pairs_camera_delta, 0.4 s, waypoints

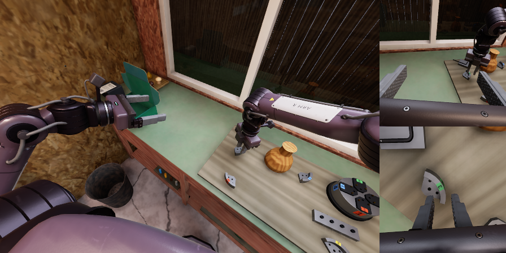R 240 100 684, 0 68 74, 28 71 -65, 26. L -117 -61 465, 78 -19 60, 58 58 -58, 110. Base. Camera 639, 0 -68 -74

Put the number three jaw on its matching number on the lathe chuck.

R: position x=+0 y=+21 z=+23 rotation rx=-0.1 ry=+0.0 rz=+0.7 | L: position x=+0 y=+0 z=+0 rotation rx=+0.1 ry=+0.0 rz=+0.0 | base forward=+0 left=+0 turn_left=+0.0
